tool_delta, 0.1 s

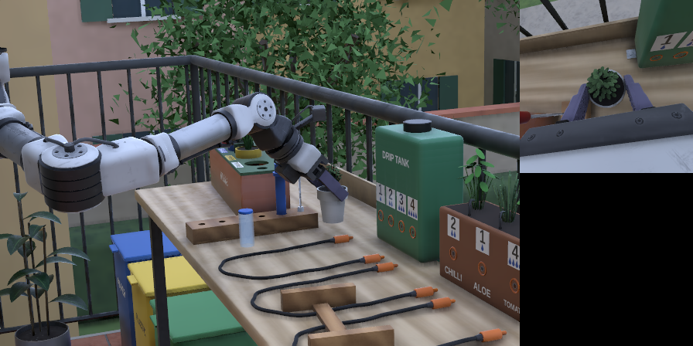R 117 381 1575, 62 72 30, 43 1 -91, 56. Base. Camera 467, -1 21 98, 100 5 0

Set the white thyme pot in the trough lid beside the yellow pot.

R507500492500500500496
